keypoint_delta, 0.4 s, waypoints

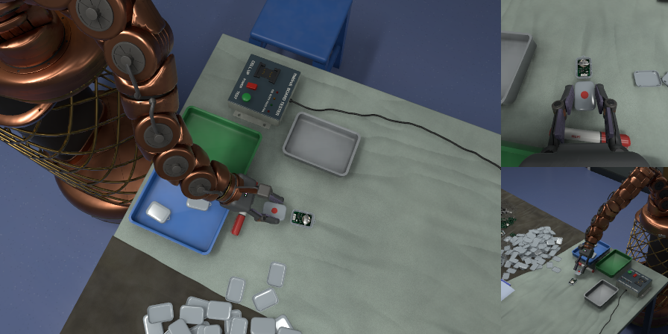R 46 868 185, 71 68 -17, -23 0 -97, 37. Camera 910, -1 95 31, 100 1 0

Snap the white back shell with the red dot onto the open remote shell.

R520500497499500493502500507
